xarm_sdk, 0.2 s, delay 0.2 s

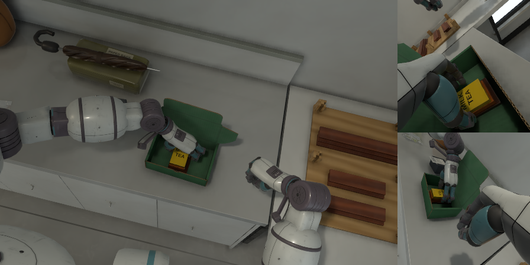R 424 -490 201, 11 8 -99, 78 61 13, 0, tips 20 50 152, 30 64 155, 6 64 154. L 554 -252 53, 7 -4 -100, 21 98 -3, 73, tips 21 -11 153, 30 -104 155, 6 -104 154. Base. Camera 31 -229 1342, 43 -5 -90, 7 -99 9
right.set_servo_cartesian([423.9, -490.3, 200.8, 172.5, 0.3, 128.0])
right.set_gripper_position(0)
right.move_thumb(20.4, 49.8, 152.3)
right.move_index(30.1, 64.3, 154.5)
right.move_middle(6.3, 63.5, 154.2)
left.set_servo_cartesian([554.5, -251.7, 52.8, -178.5, 4.7, 167.7])
left.set_gripper_position(518)
left.move_thumb(21.5, -11.3, 153.2)
left.move_index(29.5, -104.4, 154.7)
left.move_middle(5.9, -104.1, 154.2)
base.move(0.0, 0.0, 0.0)

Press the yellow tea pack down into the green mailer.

right.move_thumb(21.3, 51.9, 152.2)
right.move_index(30.1, 62.0, 154.2)
right.move_middle(6.3, 63.3, 154.0)
left.set_servo_cartesian([553.3, -249.8, 73.9, -178.5, 4.7, 167.7])
left.set_gripper_position(517)
left.move_thumb(21.3, -11.0, 153.3)
left.move_index(29.5, -104.4, 154.8)
left.move_middle(6.0, -103.9, 154.2)
base.move(0.1, -0.1, 0.0)
